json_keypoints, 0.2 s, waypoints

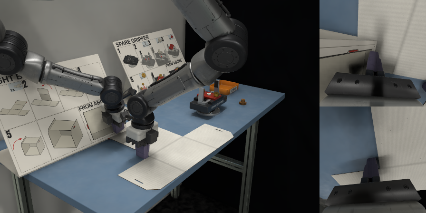R 272 -205 13, 4 4 -100, 89 -46 1, 0. L 403 -83 30, 35 2 -94, -50 -84 -21, 0. Base. Camera -692 -475 584, 90 20 -38, 21 -98 0
{"right": {"points": [268.0, -210.3, 132.9, 263.5, -200.5, 12.9, 281.2, -209.8, 13.2]}, "left": {"points": [360.3, -85.9, 142.2, 397.8, -91.9, 27.9, 407.7, -75.0, 32.0]}, "base": [0.0, 0.0, 0.000]}

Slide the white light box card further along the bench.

{"right": {"points": [254.8, -225.1, 124.0, 245.0, -222.6, 4.0, 262.7, -232.1, 4.1]}, "left": {"points": [369.2, -67.1, 128.3, 410.2, -67.1, 15.1, 420.2, -50.3, 20.5]}}
